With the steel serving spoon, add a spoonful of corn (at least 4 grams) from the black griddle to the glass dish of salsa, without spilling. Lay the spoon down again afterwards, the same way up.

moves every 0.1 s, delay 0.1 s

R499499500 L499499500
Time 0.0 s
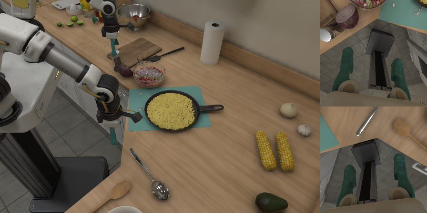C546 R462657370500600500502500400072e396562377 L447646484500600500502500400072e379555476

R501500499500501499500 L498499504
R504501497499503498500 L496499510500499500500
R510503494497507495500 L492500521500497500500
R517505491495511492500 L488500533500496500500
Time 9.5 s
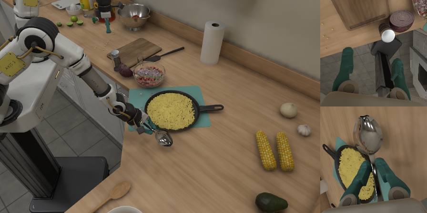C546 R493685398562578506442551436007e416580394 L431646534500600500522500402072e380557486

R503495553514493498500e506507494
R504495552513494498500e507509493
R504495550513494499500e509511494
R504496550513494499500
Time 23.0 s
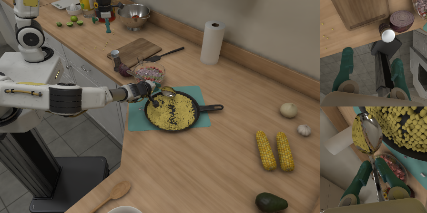C546 R498684462553546571456587477007e429619372 L431646534500600500522500402072e380557486

R500504495
R501507491
R501509488
R500510486
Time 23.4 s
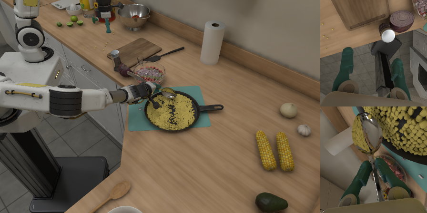C546 R498686461553546571456587477007e429621371 L431646534500600500522500402072e380557486

R500508487
R499506488
R499505489499499500500
R498503489497498500500
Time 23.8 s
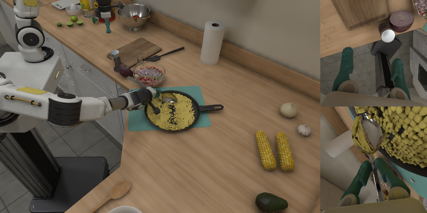C546 R499690456553546571456587477007e428625367 L431646534500600500522500402072e380557486

R499502488496498501500
R499501487494498501500
R499501486493497501500
R499500485493496501500
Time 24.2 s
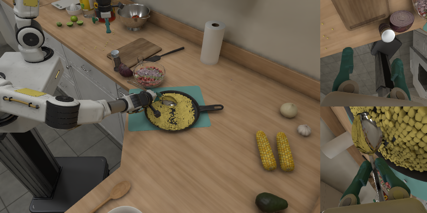C546 R498691452551550570456585471007e427625365 L431646534500600500522500402072e380557486

R499500483493496501500
R499500482492497501500
R499500482492497501500
R499500481492496500500
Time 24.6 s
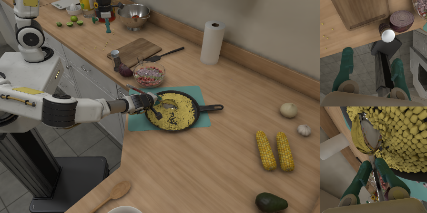C546 R498692445547557567457581461007e427621363 L431646534500600500522500402072e380557486

R499501480492496499500
R499501480492497498500
R499501480492497499500e498494495
R499501480493497499500e497496493
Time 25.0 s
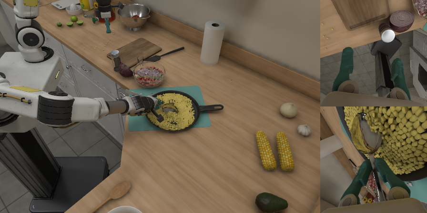C546 R498692438544564563460577450007e426617361 L431646534500600500522500402072e380557486

R498501479494497499500e496497491
R498501478493498499500e497495493
R498501479491497499500e498492497
R499503482487496498500e501485507
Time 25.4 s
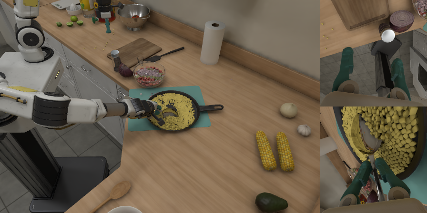C546 R498693430543569558463572442007e425615358 L431646534500600500522500402072e380557486

R499504485483494498500
R499504489480493498500
R498503493480494498500
R498503495480494497500
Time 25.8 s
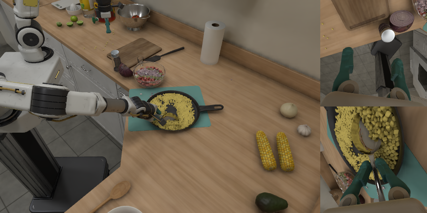C546 R498695424541579546470559425007e425608362 L431646533500600500522500402072e380557486

R498501496480494497500
R498500497480494498500
R498499497480494498500
R498499498480493497500
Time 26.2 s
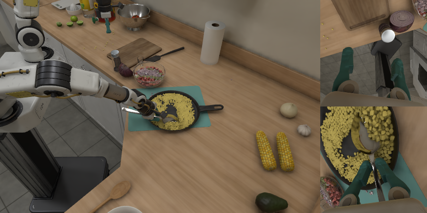C546 R498696422541587527479538410007e426599376 L431646534500600500522500402072e380557486

R499499498480493496500
R498499499480494495500
R498498500480495494500e495495536
R498496501480495493500
